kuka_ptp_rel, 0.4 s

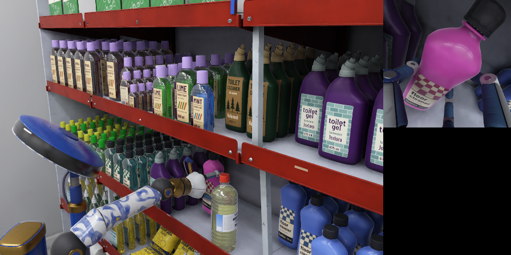R joints -32 -19 14 100 4 19 91, 380 372 144, 68 70 -19, 72 -70 0, 68, tips 0 -62 146, 20 22 144, -26 21 144. Torso joints 193. Camera 419 -861 696, -10 96 -27, 99 10 -1

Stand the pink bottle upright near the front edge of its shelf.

PTP_REL {A1 -1.49, A2 -2.48, A3 -1.88, A4 1.66, A5 1.12, A6 1.12, A7 -1.21}
GRIP(52.7)
